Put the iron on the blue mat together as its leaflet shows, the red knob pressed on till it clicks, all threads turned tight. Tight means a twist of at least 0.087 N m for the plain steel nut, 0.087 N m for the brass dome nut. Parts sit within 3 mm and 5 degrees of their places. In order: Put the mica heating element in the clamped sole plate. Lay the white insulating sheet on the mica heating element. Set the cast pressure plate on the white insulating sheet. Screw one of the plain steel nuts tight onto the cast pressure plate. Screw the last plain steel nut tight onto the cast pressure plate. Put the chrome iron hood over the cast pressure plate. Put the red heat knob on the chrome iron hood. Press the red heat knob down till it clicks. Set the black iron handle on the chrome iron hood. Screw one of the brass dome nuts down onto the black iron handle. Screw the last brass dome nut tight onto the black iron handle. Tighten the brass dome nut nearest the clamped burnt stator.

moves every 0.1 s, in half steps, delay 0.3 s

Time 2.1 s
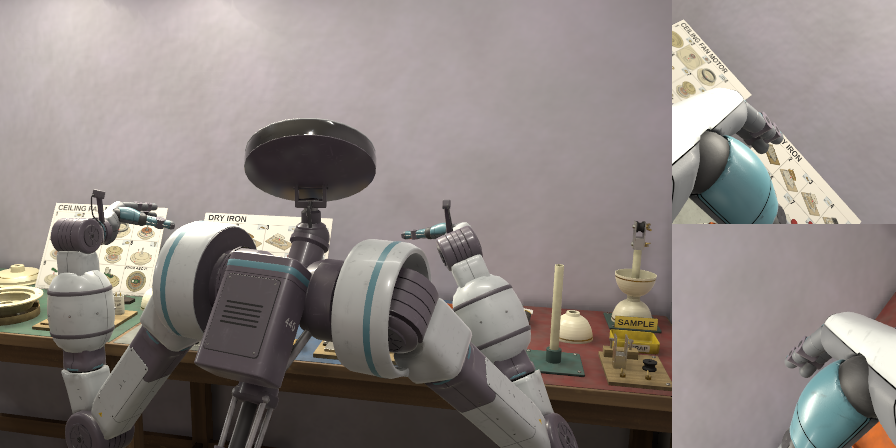C512 R559597685443515581582506557119t521486652i530630654m506630655e604684572 L388587681584514552551511415119t521513652i530370654m506370654e366696612

hold
R500496500 L500496500e496496493
R500488500e478502510 L500488500e487488480
R501476498e466500517 L499478498e482476470
R498466499e464490516 L499470498e482468468
R498458499e467478513 L498460499e484458470
R500452500e468470516 L500452500e480450475
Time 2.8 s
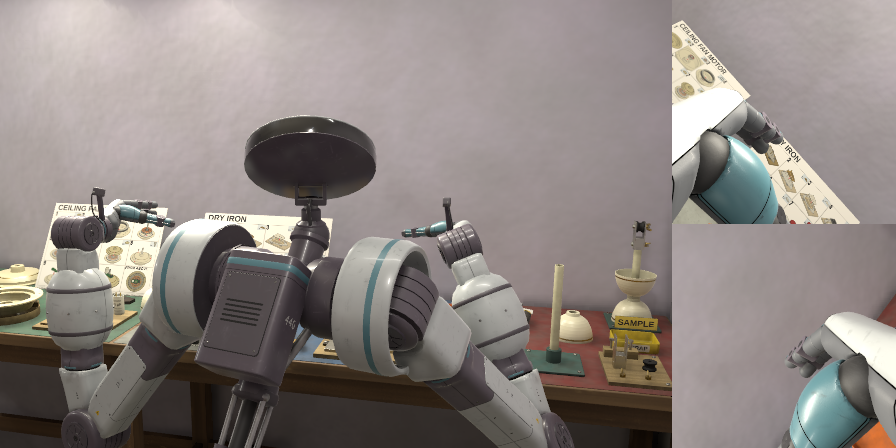C512 R559593685443515581582506557119t521486652i530630654m506630655e600684574 L388583681584514552551511415119t521513652i530370654m506370654e364693608

R500444500e473464521 L500446500e475444480
R500446500e476462518 L500448500e479448486
R500450500e480464513 L500450500e487452488
R500456500e482464505 L500456500502500499500e493456488
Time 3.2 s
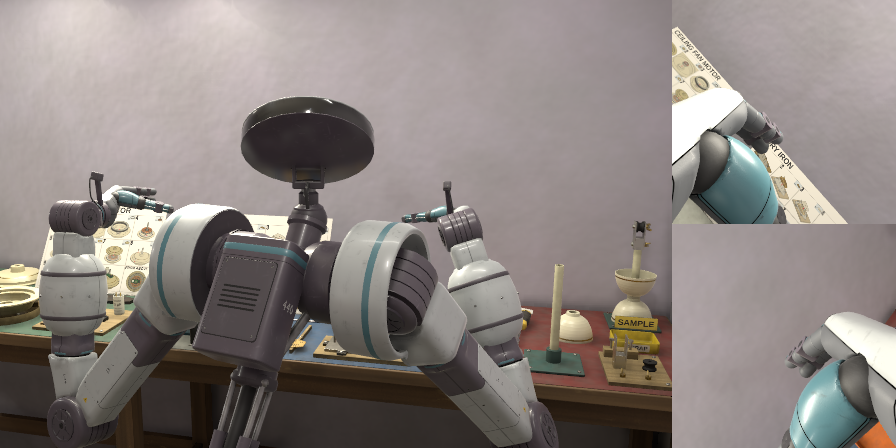C512 R559583685443515581582506557119t521486652i530630654m506630655e593677578 L388574681584514552551511415119t521513652i530370654m506370654e359682603

R500458500502500499500e484464504 L501456498e495458490
R500456500e484466506 L501456498e490456493
R500458500e485464508 L500458500e492458493
R500460500e486464504 L499462502e495460494
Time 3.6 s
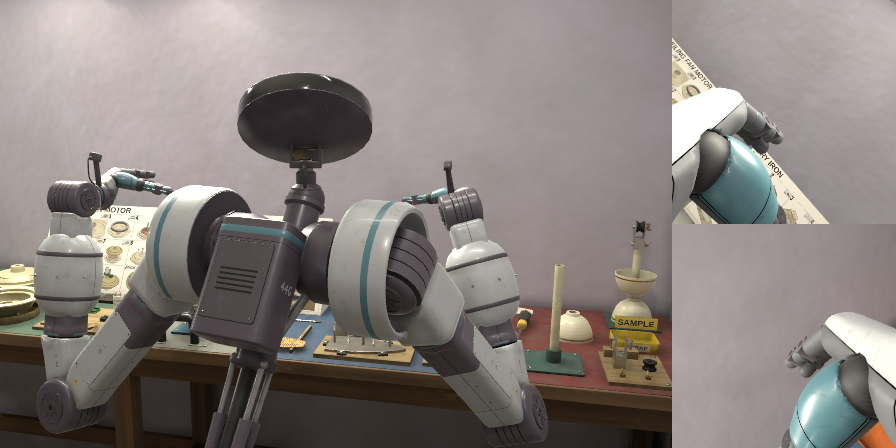C512 R559573685443515581582505557119t521486652i530630654m506630655e589669580 L388563681584514552551512415119t521513652i530370654m506370654e356672601

R500460500e486464506 L500460500e495458494
R500460500e484462504 L501460498e495458494
R498458499e484462504 L498460499e495458494
R498460499e485462500 L498462499e500460494
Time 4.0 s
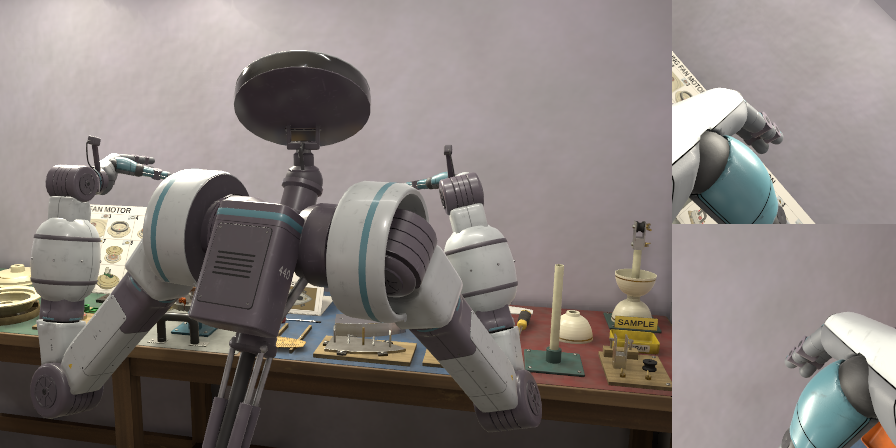C512 R559564685443514581582505557119t521486652i530630654m506630655e586661581 L388554681584513552551512415119t521513652i530370654m506370654e354663600

R500458500e483460501 L500458500e497458495
R500458500e482460499 L500458500e498458493
R500456500e482458499 L500456500e496454493
R500458500e480458498 L500458500e498456491
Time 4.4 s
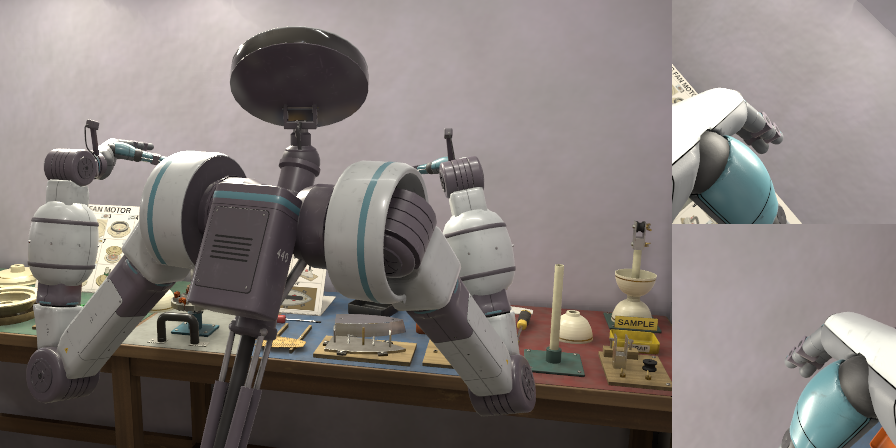C512 R559554685443514581582505557119t521486652i530630654m506630655e583653582 L388545681584513552551512415119t521513652i530370654m506370654e353654599

R500460500e476460495 L500460500e498456491
R500464500e473464492 L500464500e500460487
R502474501e470468487 L502470501e505464485
R501486502498502501500e468476480 L501480502e508472481
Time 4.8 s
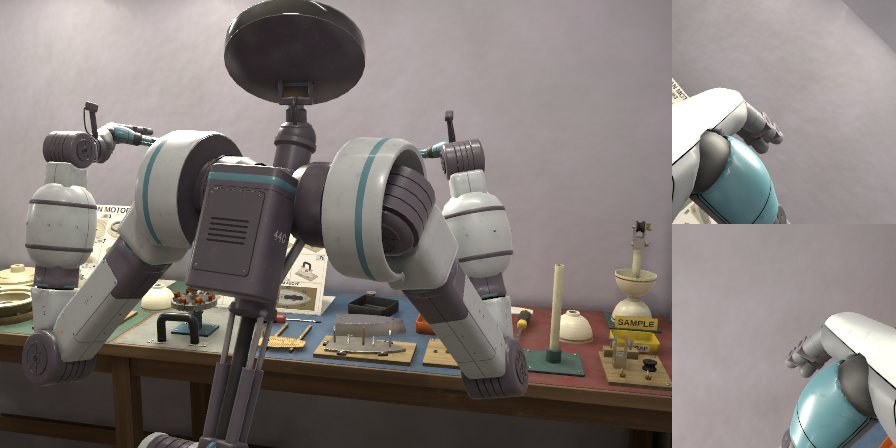C512 R559544685442514581582505558119t521486652i530630654m506630655e578644581 L388535681584513552551512415119t521513652i530370654m506370654e353644597

R501498502e470490489 L501494502498500501500e501482482
R499504502e482500499 L501502502e497492489
Re494504505
hold
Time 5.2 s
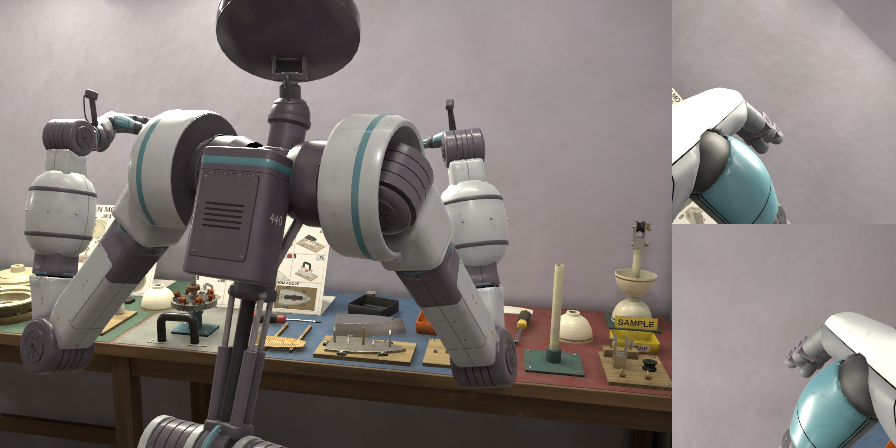C512 R559542685443515581582506557119t521486652i530630654m506630655e572639578 L388532681584515552551511414119t521513652i530370654m506370654e354638593

hold
hold
L499498498
Ri501500500
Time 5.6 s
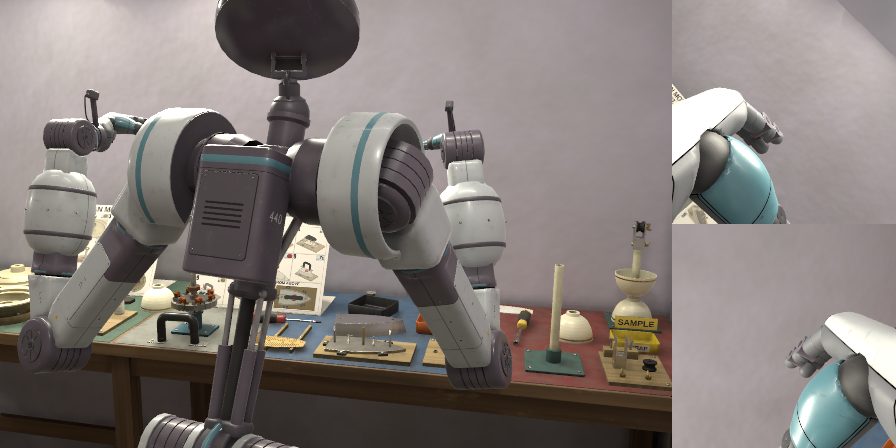C512 R559542685443515581582506557119t521486652i530630654m506630655e571640578 L388532682584515552551511414119t521513652i530370654m506370654e353638593

Ri502500500m502500500
Ri503500500m503500500
Ri503501500
hold
Ri501500500
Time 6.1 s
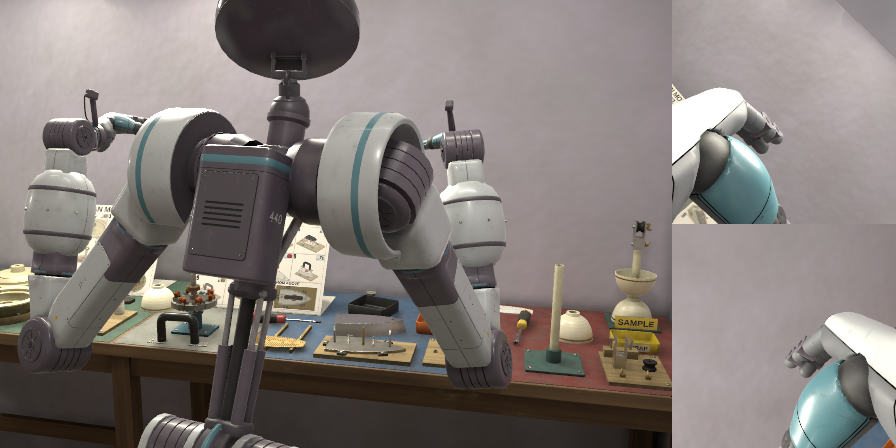C512 R559542685443515581582506557119t521486652i532629654m507630655e571640578 L388532681584514552551511415119t521513652i530370654m506370654e353638593

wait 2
R486510498496498493500t500503501i500495501m500497500e522494488
R468524497492498485500t500506501i500491501m500493500e528494481
R448540493490498478500t500510501i500489501m500490500e520498483
R433550493487496473500t500511501i500489500m500489500
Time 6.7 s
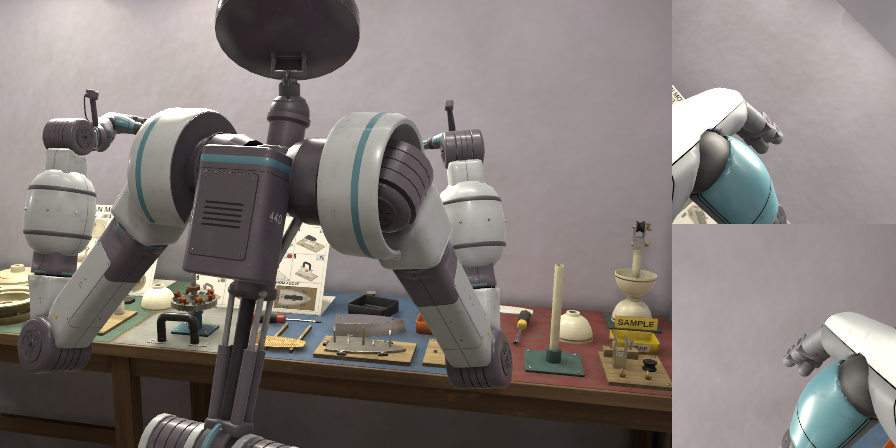C512 R559542685443515581582506557119t521486652i534629654m509630655e573639577 L388532681584514552551511415119t521513652i530370654m506370654e353638593

R425556492484494470500t500511500i500489500m500489500
R423556492482492468500t500511500i500490500m500489500
R425558494482492468500t500510500i500490500m500489500
R425556492482490468500t500510500i500489500m500489500
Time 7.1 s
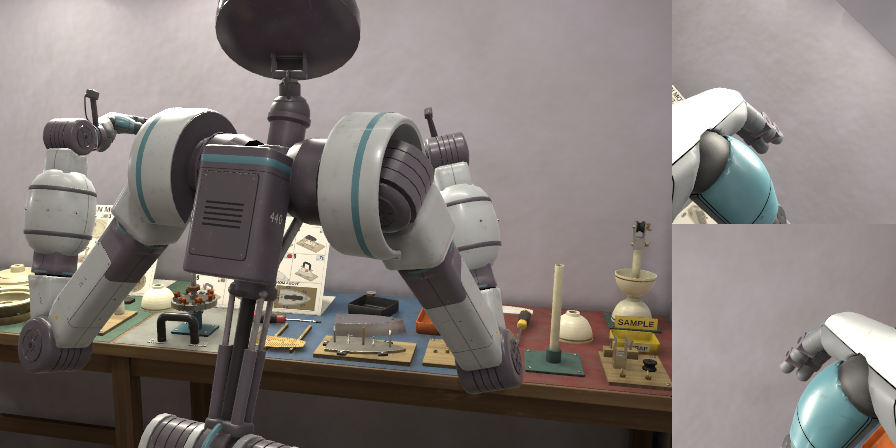C512 R544554684446535577581495559096t522499654i534614655m509617654e576639575 L388532681584514552551511415119t521513652i530370654m506370654e353638593

R423558492482488470500t500511500i500491500m500488500e528476512
R423562494482488470500t500509500i500496500m500495500e528472517
R423564494481488472500t500502500i500497500m500495500e510480524
R423566494481488472500t500502500e491486529
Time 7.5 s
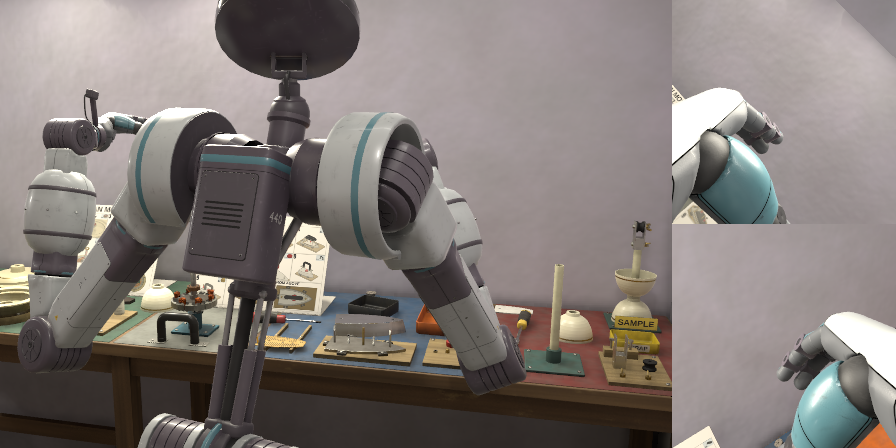C512 R530566682452554569575485564073t522510653i533602655m509605654e578637576 L388532681584514552551511415119t521513652i530370654m506370654e353638593

R420566495481488472500t500502500i500497500e485488531
R420568495481486473500t500514499i500492499m500493499e480490532
R423568494480486475500t500501500i500500499m501500500e476494532
R426570495480486475500i500502500e474496532
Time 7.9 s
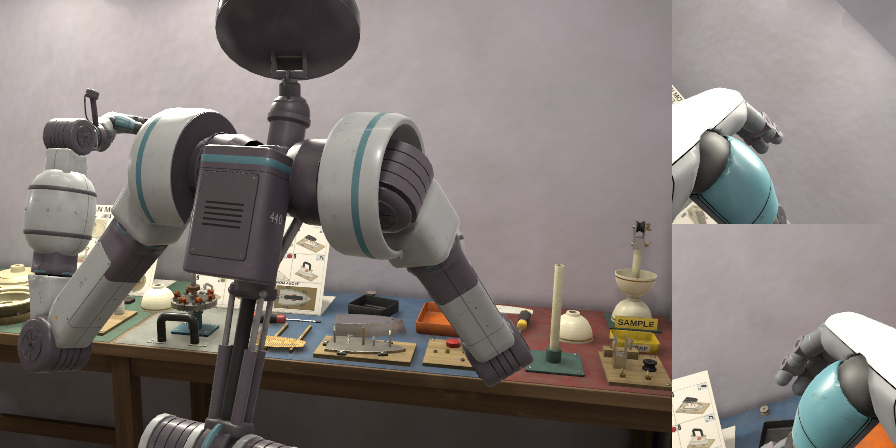C512 R511583680462574555564478573062t522516653i533598655m509599655e578634581 L388532681584514552551511415119t521513652i530370654m506370654e353637593

R425572494482486478500e470496531
R426574495481488480500m500501500e469498528
R426572495481486480500
R426572495481486480500
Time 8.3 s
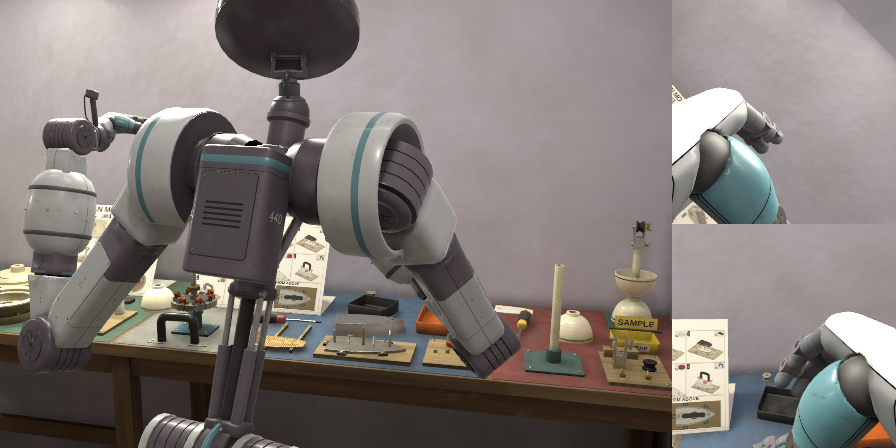C512 R497597679471586542554478581058t522519653i534597654m509598654e572633588 L388532681584514552551511415119t521513652i530370654m506370654e353637593

R426576495481486480500
R426576495481486480500e456498529
R426574495480486482500e456496529
R428574495480486484500e453498526
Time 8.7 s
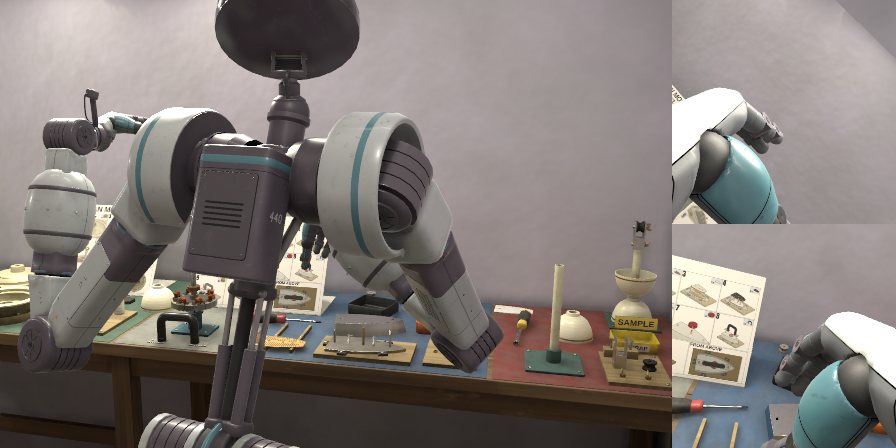C512 R481614677482595527543482589060t521518653i534598655m509598654e563633594 L388532681584514552551511415119t521513652i530370654m506370654e353637593

R440572497481486486500
R457566498481486486500
R477556499484490491500
R489542501487492494500
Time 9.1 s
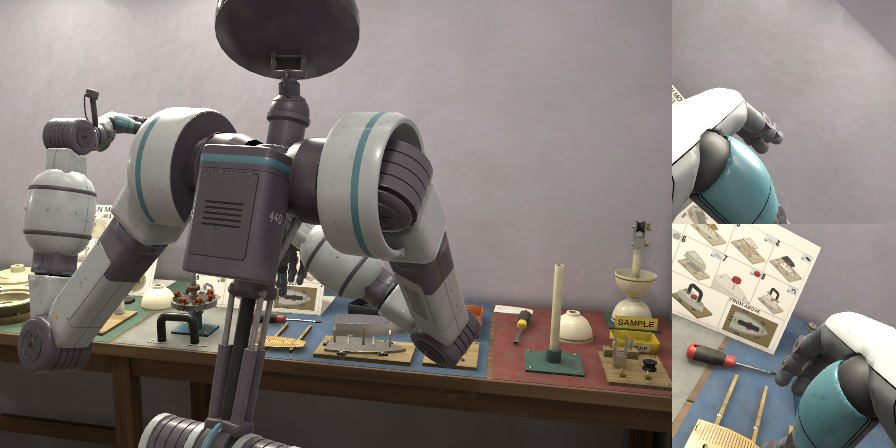C512 R466631676494599512531491595060t522518653i534598655m509598654e553633599 L388532681584514552551511415119t521513652i530370654m506370654e353637593

R498524501
hold
R502500501499500502500
hold
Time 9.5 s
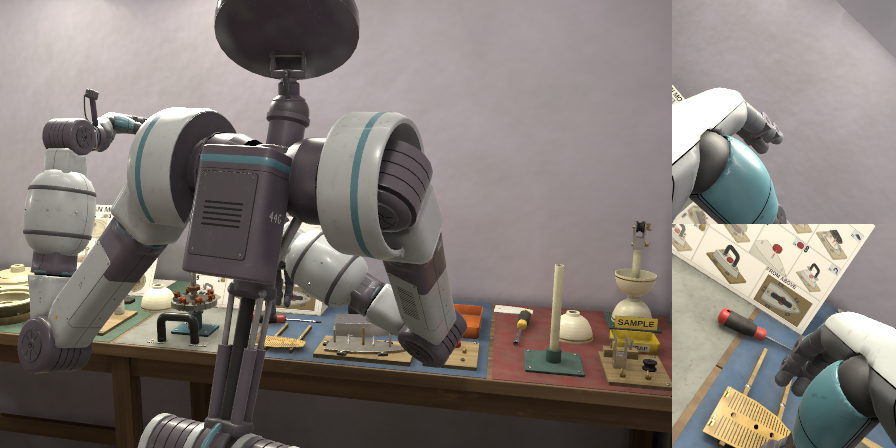C512 R462642675501600500524500597060t522518653i534598655m509598654e550633600 L388532681584514552551511415119t521513652i530370654m506370654e353637593

R500500500
R500504500
R501518504e507500498
R503536509
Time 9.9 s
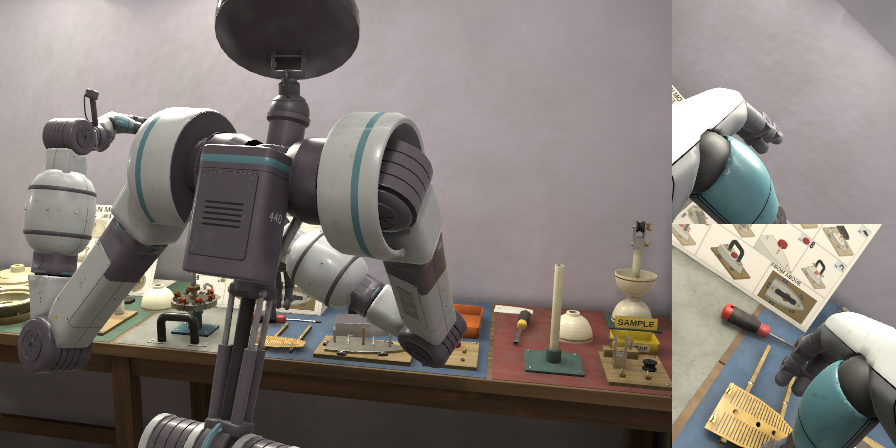C512 R462642676500600500524500597060t522518653i534598655m509598654e550633600 L388532681584514552551511415119t521513652i530370654m506370654e353637593

R506554514
R507564519500498500500
R506562516e509510484
R504554514e508508486
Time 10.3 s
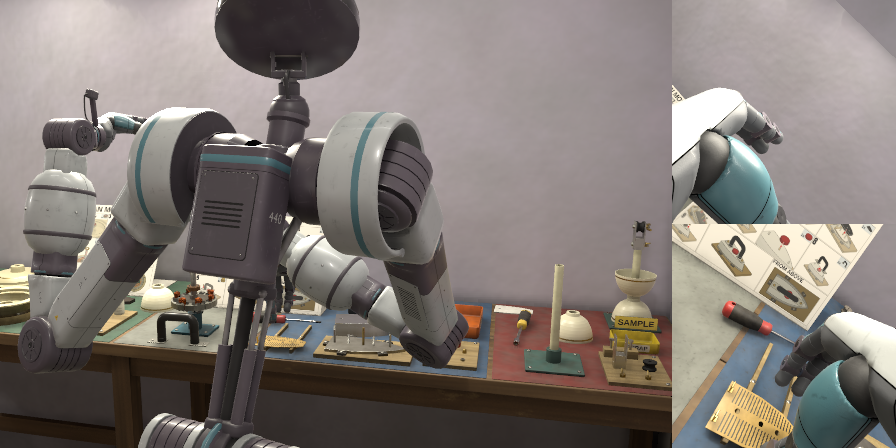C512 R462650677500600500524500597060t522518653i534598655m509598654e551635598 L388532681584514552551511415119t521513652i530370654m506370654e353637593

R504542507e506508487
R501530502
R500514500
R500504500
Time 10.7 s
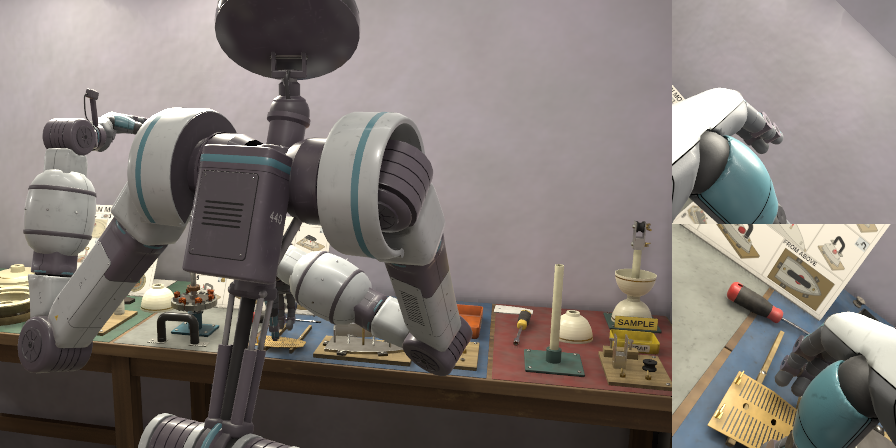C512 R464661681500600500523500597060t522518653i534598655m509598654e553637595 L388532681584514552551511415119t521513652i530370654m506370654e353637593

hold
hold
hold
R500502500
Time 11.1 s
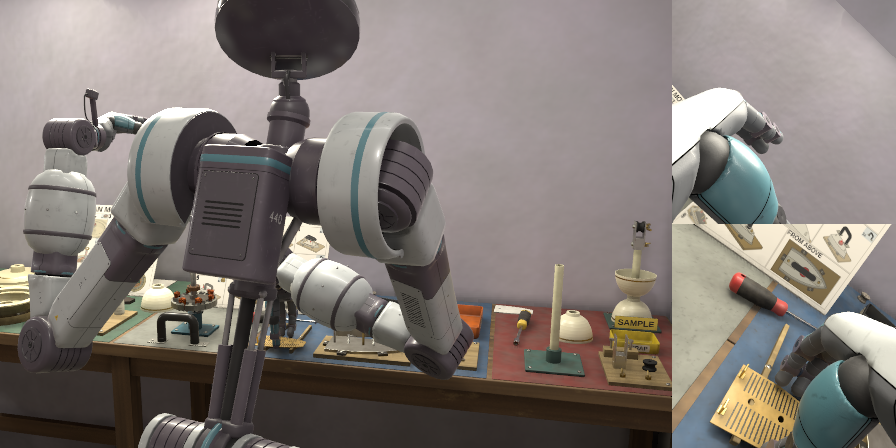C512 R464663681500600500523500597060t522518653i534598655m509598654e553637594 L388532681584514552551511415119t521513652i530370654m506370654e353637593

hold
R500504500
Rt500504500m500497500
Rt500506500m500495500
R500502500t500501500
Rt500501500m499500500
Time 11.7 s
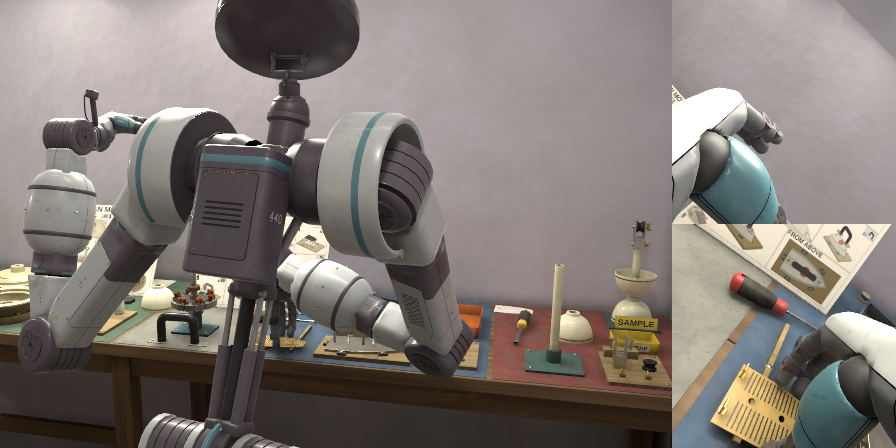C512 R464664681500600500523500597060t521518653i534598655m509598654e553637594 L388532681584514552551511415119t521513652i530370654m506370654e353638593

Rt500506499i500497499m500498499
hold
Ri500497500
Rt500505500i500497500m500497500
Rt501505500i500497500m500497500
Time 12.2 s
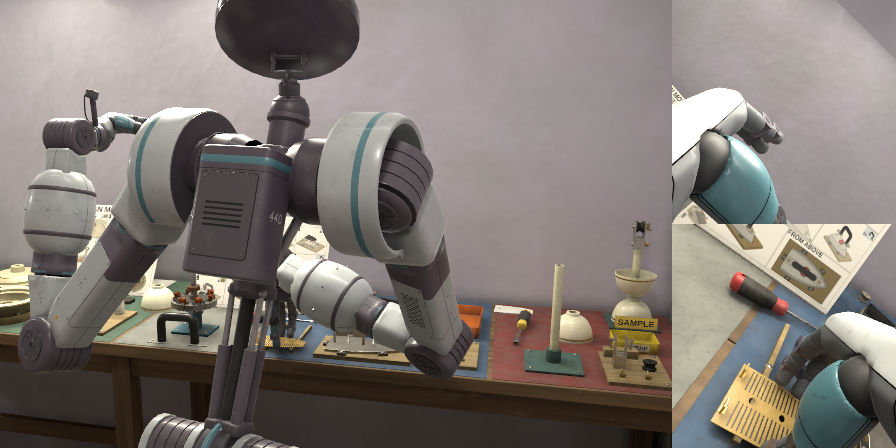C512 R464664681500600500523500597056t521520653i534598654m509595654e553637594 L388532681584514552551511415119t521513652i530370654m506370654e353638593

Rt501506500i500496500m500496500
Rt501507499i500496500m500495499
Rt501507499i500495500m500494499
Rt501508499
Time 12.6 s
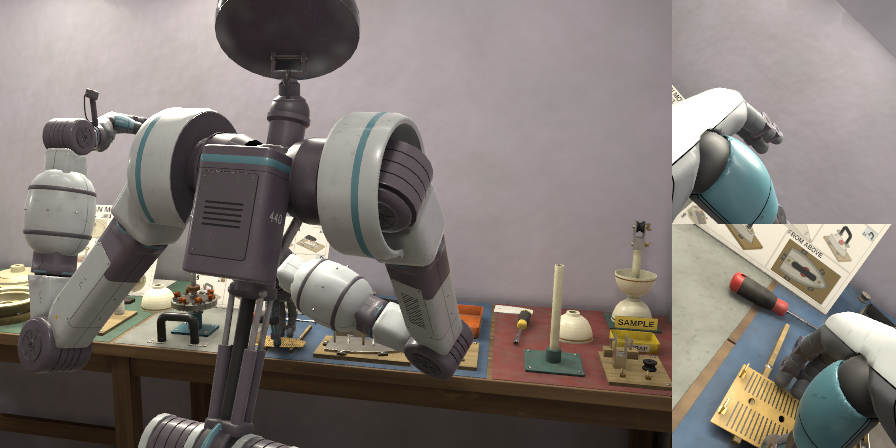C512 R464664681500600500523500597049t521525653i534595654m509594654e553637594 L388532681584514552551511415119t521513652i530370654m506370654e353638593

Rt501509499
Rt501510498i499496499m500493498
R500500500t501511498
R500490500t501512498
R500478500t501513497i499495499m499492498
R498470499502500501500t501514497
R501456498504500501500
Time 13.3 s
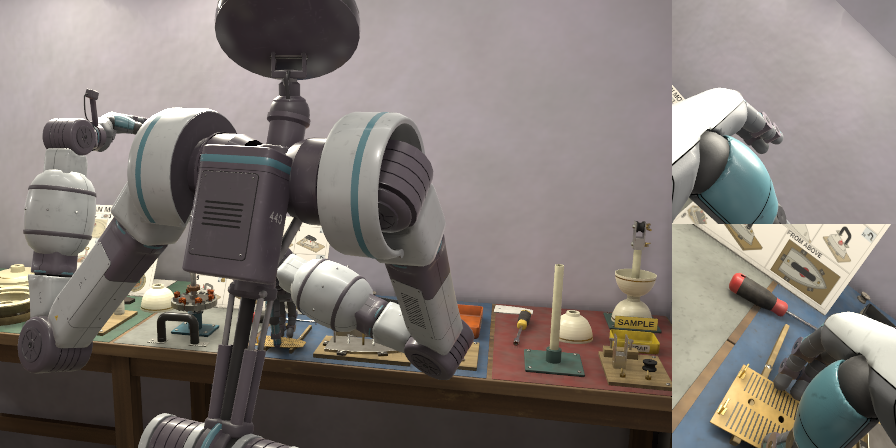C512 R464663681500600500523500597047t522526653i533592654m509593654e553637594 L388532681584514552551511415119t521513652i530370654m506370654e353638593

R502434499506500502500e505484518
R520426496510500503500e523482513
R551434490512500503500e550486492
R577454485513500504500e572494467
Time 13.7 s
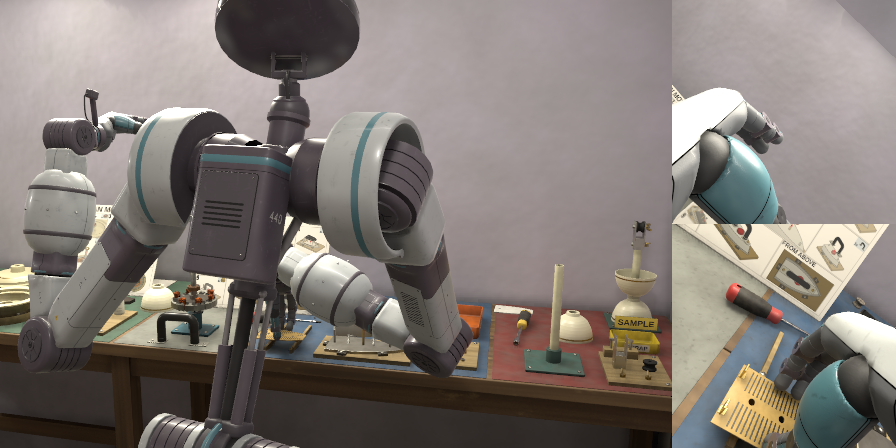C512 R464653680499600503523497597047t521526653i533592654m509593654e553635596 L388532681584514552551511415119t521513652i530370654m506370654e353638593

R592472484514502502500e588494451
R597490481510502501500e590494441
R599498481506500500500e587490440
R599504483498500499500e581486445
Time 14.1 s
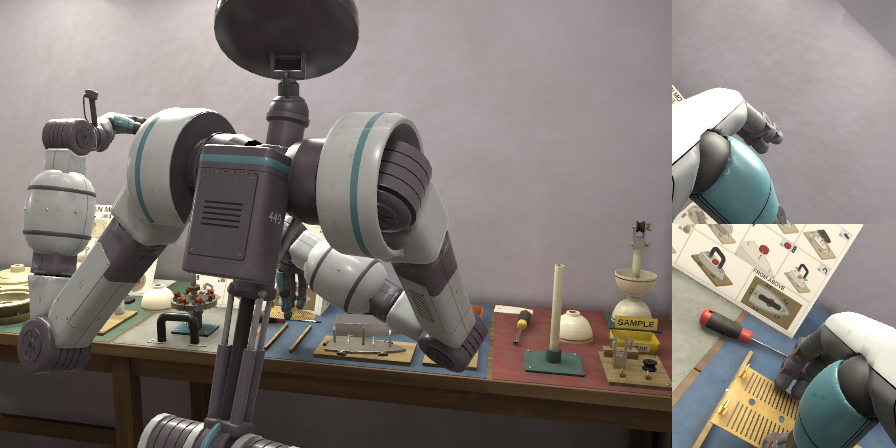C512 R475642679497599512523489597047t521526653i533592654m509593654e568633591 L388532681584514552551511414119t521513652i530370654m506370654e353638593

R598508485492500498500e572482453
R595508489488500497500e564476461
R587512488485502495500e555476468
R567516491485502495500
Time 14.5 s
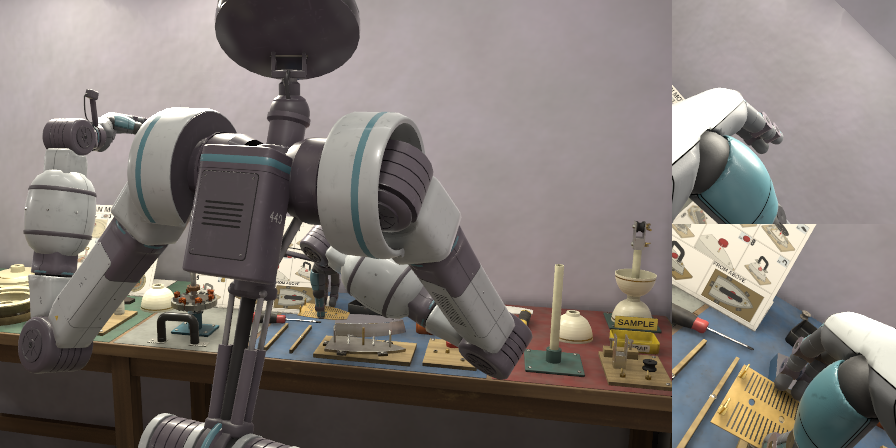C512 R497642675497599514524487596047t521526653i533592654m509593654e585630578 L388532681584514552551511415119t521513652i530370654m506370654e353638593

R538528497484500497500
R515524500488500499500
R504512501
R500502500
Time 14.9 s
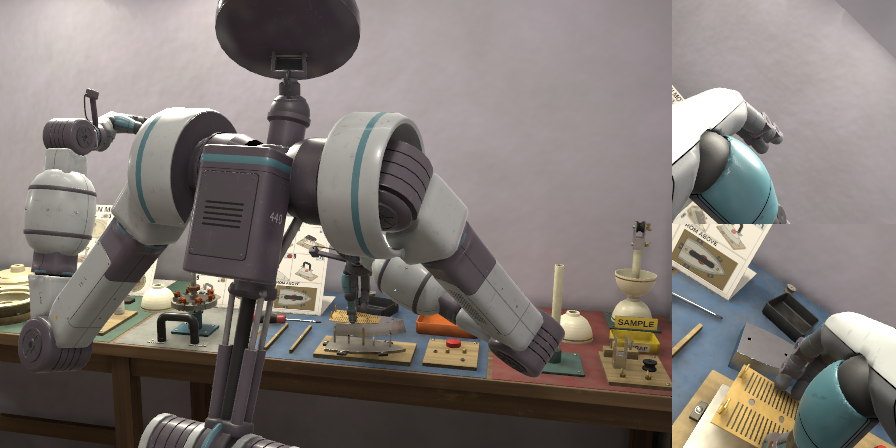C512 R514646672500600503524498597047t521526653i533592654m509593654e594627573 L388532681584514552551511415119t521513652i530370654m506370654e353638593

hold
hold
R500502500
R501506502501498498500
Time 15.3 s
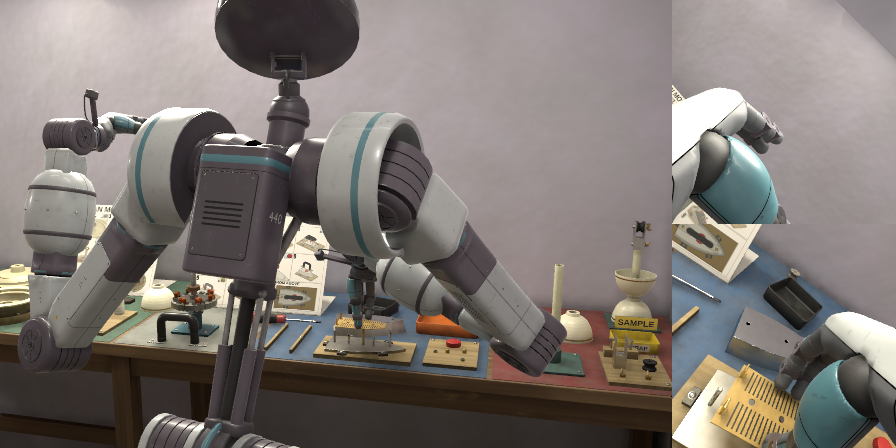C512 R515648672500600500524500597047t521526653i533592654m509593654e594627573 L388532681584514552551511415119t521513652i530370654m506370654e353637593

R501508502
R504506501
R504508501
R502510501
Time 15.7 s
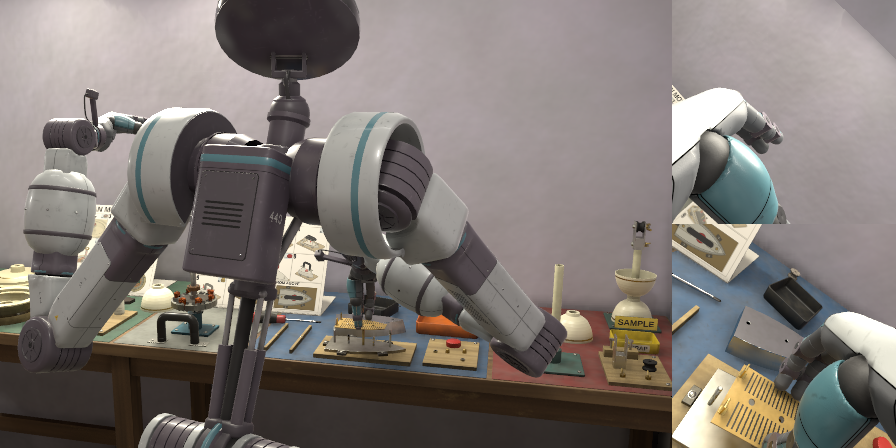C512 R515649672501600500523499597047t521526653i533592654m509593654e594627573 L388532681584514552551511415119t521513652i530370654m506370654e353637593

R500512500
R500512500
R500512500
R500510500
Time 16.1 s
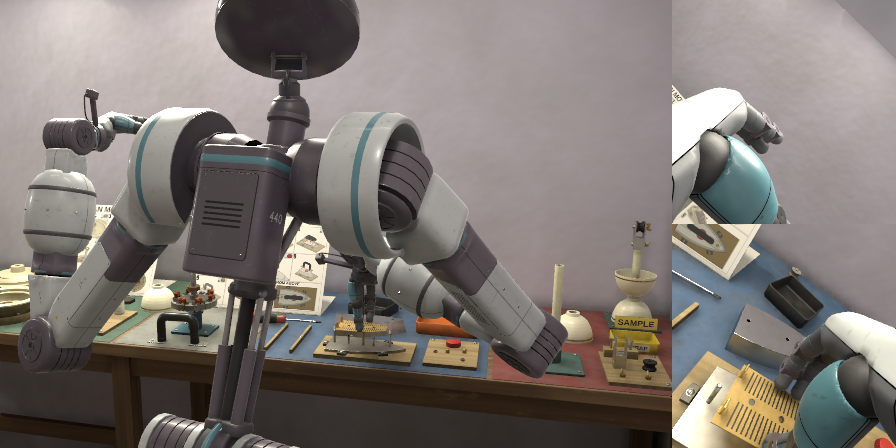C512 R516651672501600500523499597047t521526653i533592654m509593654e594627572 L388532681584514552551511415119t521513652i530370654m506370654e353637593

R500510500
R500510500
R500510500
R500510500
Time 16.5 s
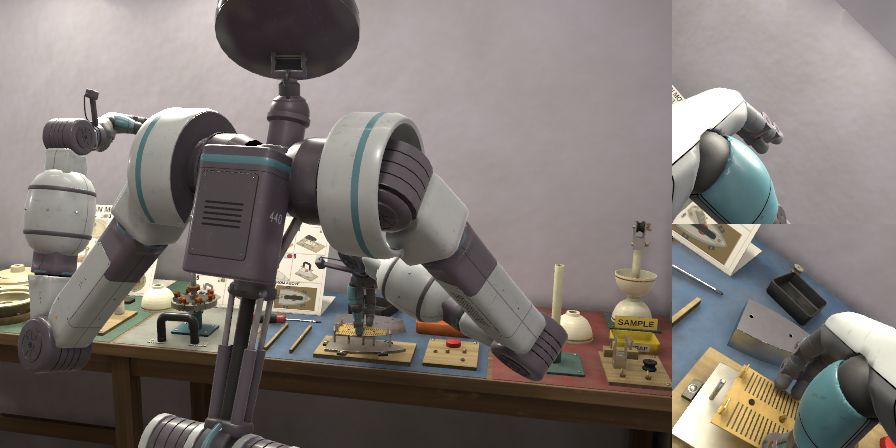C512 R515653672501600500523499597047t521526653i533592654m509593654e593628571 L388532681584514552551511415119t521513652i530370654m506370654e353637593

R500510500
R500512500500498500500
R501512498
R501512498e502498499
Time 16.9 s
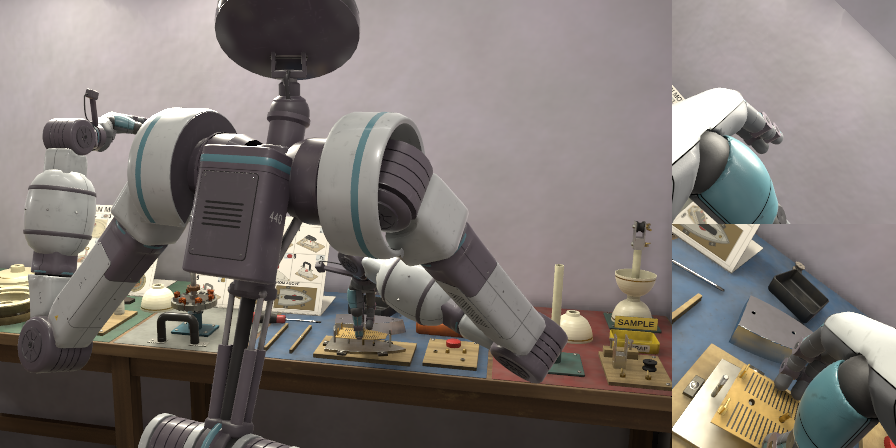C512 R515656672501600500523499597047t521526653i533592654m509593654e593629570 L388532681584514552551511415119t521513652i530370654m506370654e353637593

R500510500e502498501
R500510500e501500498
R500512500
R500512500
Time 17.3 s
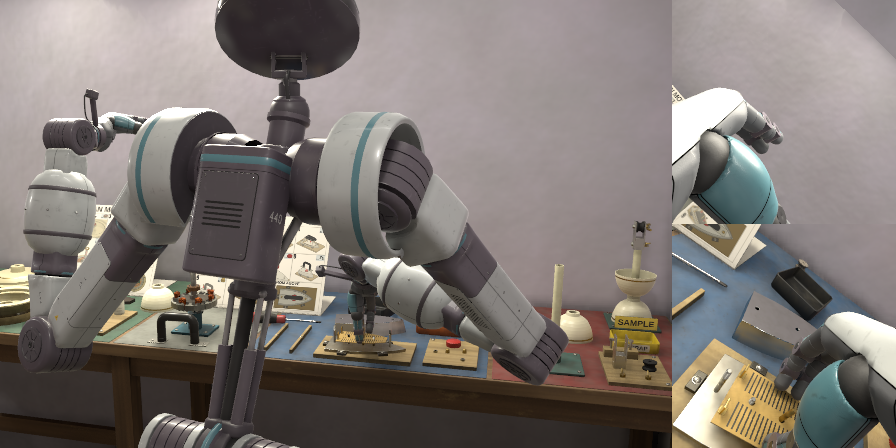C512 R516658672501600500522499597047t521526653i533592654m509593654e594629569 L388532681584514552551511415119t521513652i530370654m506370654e353638593

R498512499
R498510499
R500510500
R502510501
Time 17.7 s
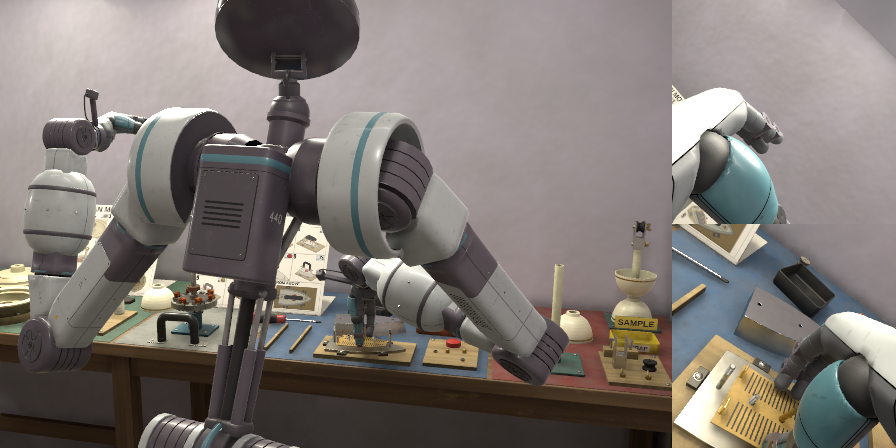C512 R516660672501600500522499597047t521526653i533592654m509593654e593630568 L388532681584514552551511415119t521513652i530370654m506370654e353637593

R500500500
hold
hold
hold
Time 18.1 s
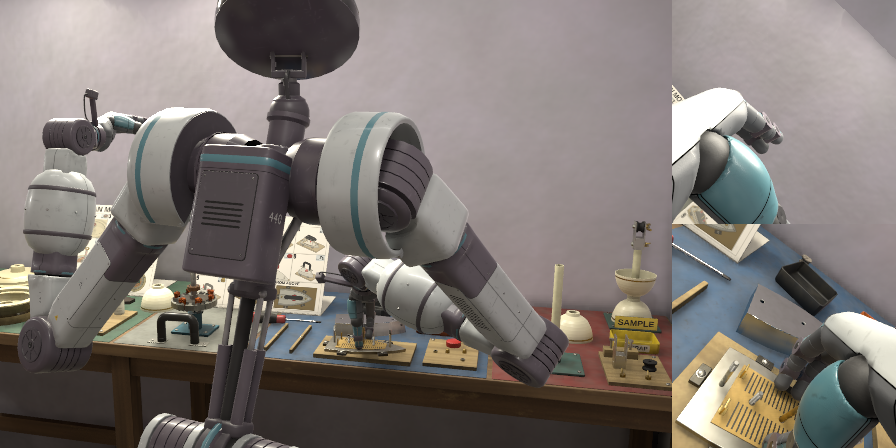C512 R515661672501600500522500598047t521526653i533592654m509593654e593630568 L388532681584514552551511415119t521513652i530370654m506370654e353638593

hold
hold
R502500501t501513498i500495500
Rt501505499i500499500m500497499
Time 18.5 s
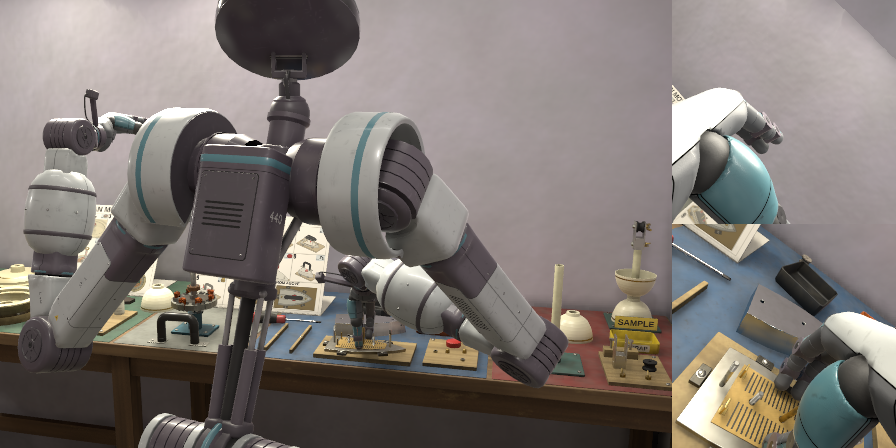C512 R515661672501600500522500597047t521526653i533592654m509593654e593630568 L388532681584514552551511415119t521513652i530370654m506370654e353638593

Rt500495501i501504501m500503500
Rt500492500i501507500m500505500
Rt500490500i501507500m500506500
Rt500491500i500505500
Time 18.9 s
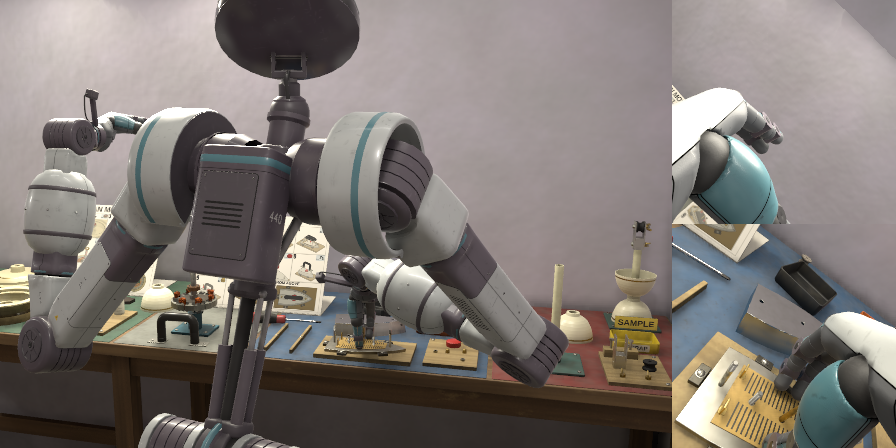C512 R516661672501600500522499597047t521526653i533592654m509594654e593630568 L388532681584514552551511415119t521513652i530370654m506370654e353638593

Rt500497500i500501500m500501500
hold
R500492500t500502500
R500478500
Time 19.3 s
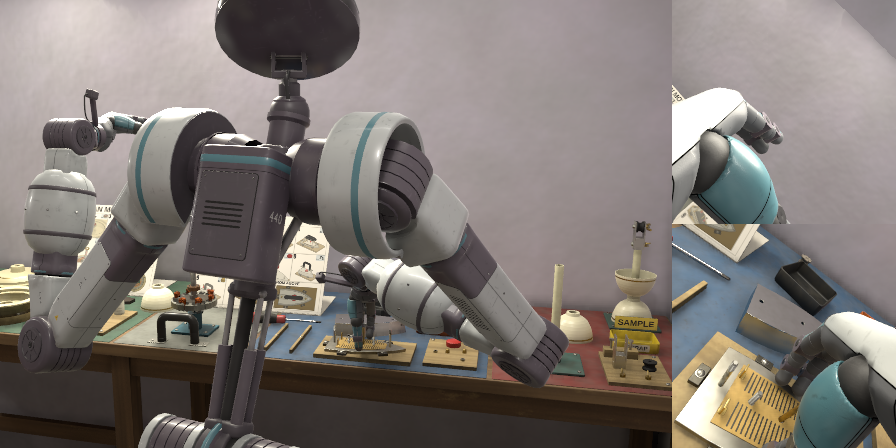C512 R516661672501600500522499597063t521516653i534599654m509599654e593630568 L388532681584514552551511415119t521513652i530370654m506370654e353637593

R500460500
R498444499
R498442499e505482526
R499450502e505482525
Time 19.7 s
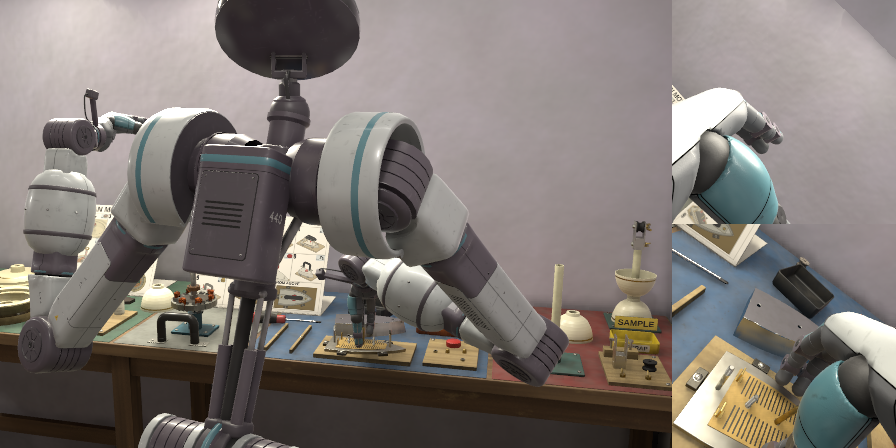C512 R516657672501600501522499597061t521517653i534599654m509599654e593629569 L388532681584514552551511415119t521513652i530370654m506370654e353638593

R499468502
R500486500
hold
hold
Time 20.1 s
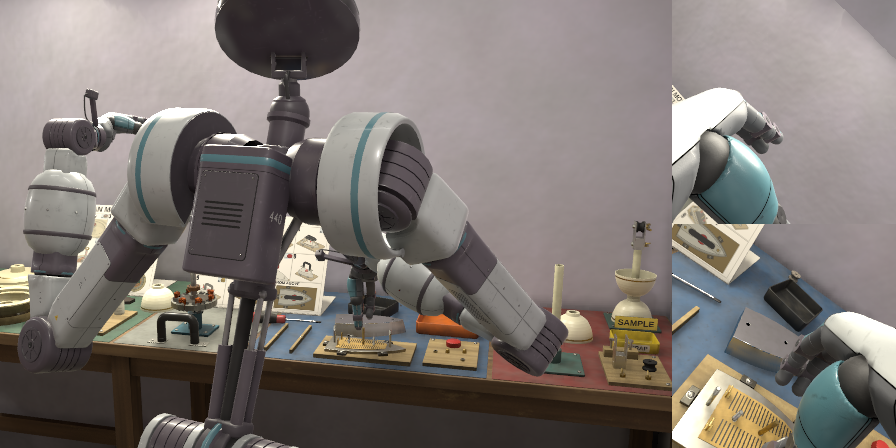C512 R515646672501600501522499597061t521517653i534599654m509599654e594626574 L388532681584514552551511415119t521513652i530370654m506370654e353638593

hold
hold
Li502500500m501500500
Li503500500m502500500
Li503500500m503500500
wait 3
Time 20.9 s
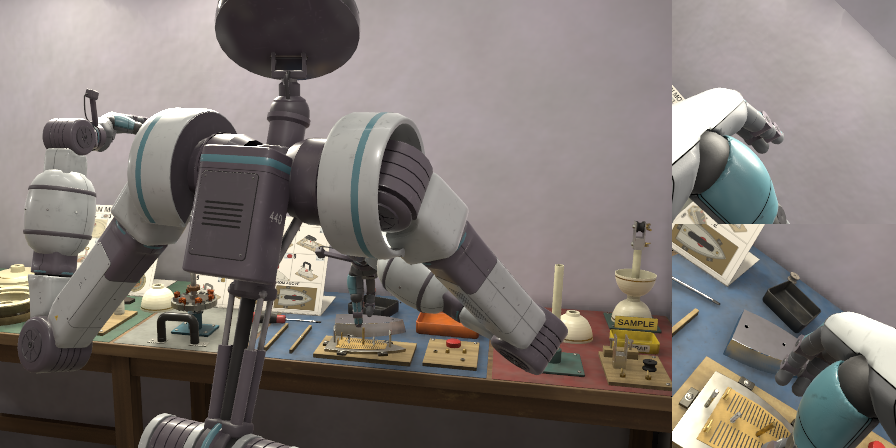C512 R515646672501600500522499598061t521517653i534599654m509599654e594626574 L388532681584514552551511415119t521514652i533371654m508370655e353638593

hold
R502480499504504499500 L512510516500500506500t500499500i501504501m500501500
R507458496508508500500 L528520533501500511500t500496501i501508501m500505500
R524440488513510500500 L545530551501500517500t500492501i500510501m500508500
R544434480515512498500e531482480 L560536564500500521500t500490501i500510500m500511500
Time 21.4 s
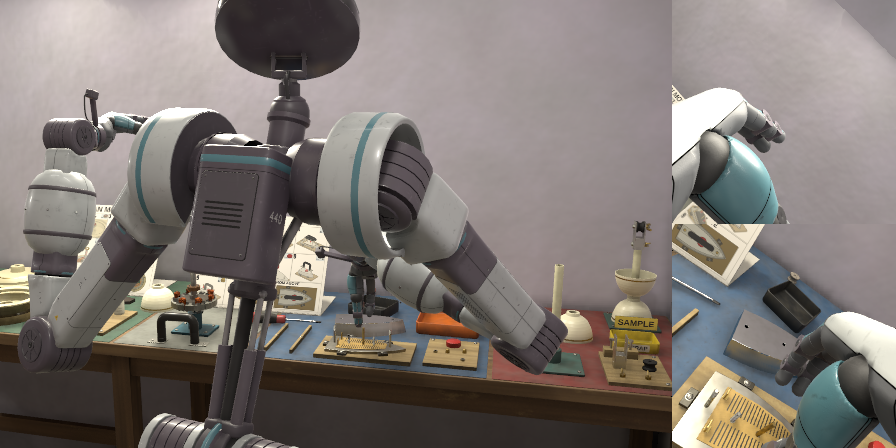C512 R515644672501600502523498597061t521517653i534599654m509599654e594626574 L389533683584516552550512415119t521513652i533371654m509370654e353637593

R565438469513514498500e545476467 L572538565501500523500t500489501i500510500m500511500
R579448465509516498500e549474456 L577540563501500523500t500489500i500511500m500511500
R582454462507516498500e549474448 L583540558501500523500t500489500i500511500m500511500
R582454462507514496500e549472446 L586538555501502523500t500489500i500511500m500511500
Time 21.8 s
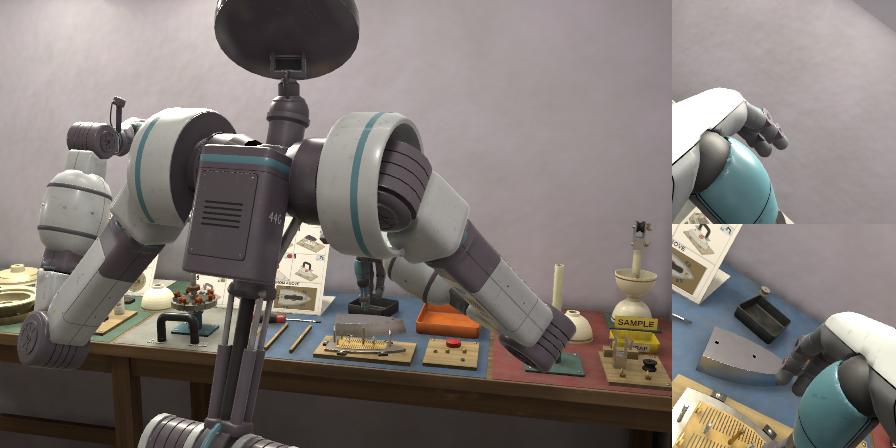C512 R527629667503599513533487593061t521517653i534599654m509599654e600622570 L403542697581529551547521414096t522501653i534386655m509383654e351635596

R582456462507514496500e550470444 L590540550501502523500t500489500i500511500m500511500
R586456465509516498500e549468441 L591540544501502523500t500489500i500511500m500511500
R588454478509516498500e544464444 L596538535501502523500t500490500i500511500m500512500
R591458487507514498500e540464449 L598540529501502523500t500491500i500511500m500512500
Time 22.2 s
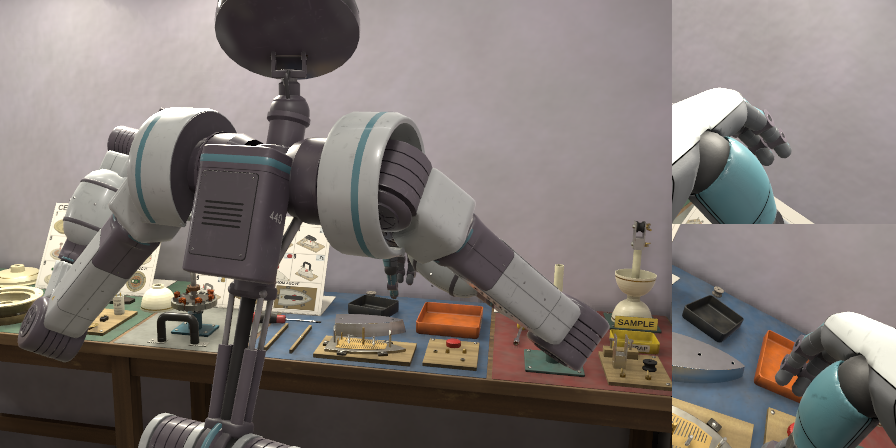C512 R542621660506598517542482589061t521517653i534599654m509599654e611616558 L419550707576540551542529414073t522490653i534398655m509395654e349631603

R592458492507514498500e538460451 L599542523499502523500t500491500i500511500m500512500
R593462488505516497500e536460448 L599546517499504523500t500491500i500511500m500511500
R593460482505516497500e534458443 L598544508501504525500t500490500i500506500m500510500
R593466475504516499500e533458437 L598548502499506525500t500490500i500504500m500505500
